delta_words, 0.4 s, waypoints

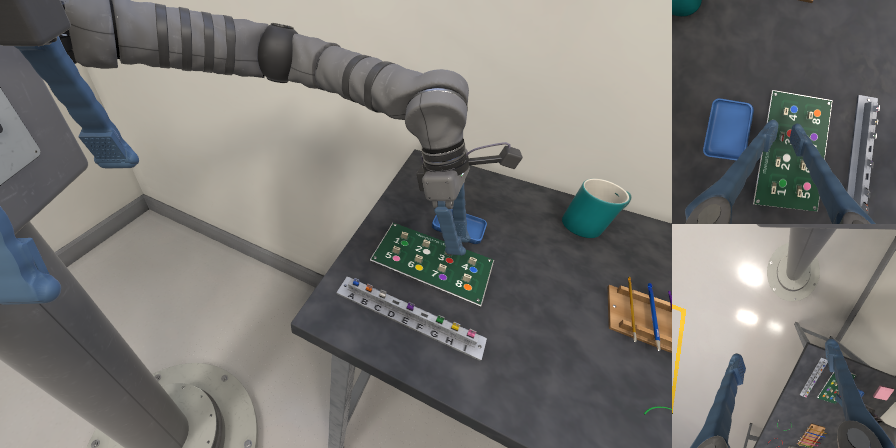R -184 174 193, 0 100 0, -6 0 100, 124. L 231 455 433, 32 93 -18, -47 0 -88, 20. Camera 1364, 2 69 72, 100 -3 0

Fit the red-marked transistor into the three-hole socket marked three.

L up 75
